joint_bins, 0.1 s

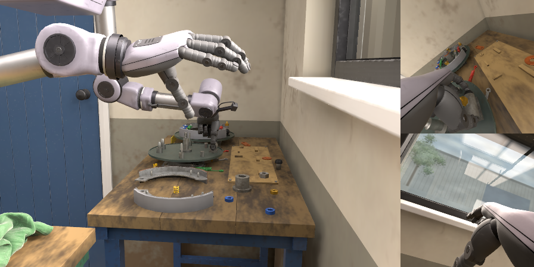R joints -37 8 140 6 -20 19, 381 -256 310, 70 26 -67, 71 -17 68, 96, tips 15 -12 123, 26 105 124, 5 106 125, -16 106 122, -40 102 103. L joints -9 13 94 -23 -90 99, 326 458 59, 0 0 -100, 12 -99 0, 30, tips 14 -18 123, 23 -80 126, 5 -45 63, -12 -43 55, -28 -40 51. Torso joints 618. Base. Camera 423 -826 346, -11 98 -19, 99 11 0

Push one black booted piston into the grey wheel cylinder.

128 128 128 128 128 128 255 128 128 128 128 128 128 128 128 128 128 128 128 128 128 128 128 128 128 128 128 128 39 125 146 133 130 107 135 128 128 128 128 128 128 128 128 128 128 128 128 128
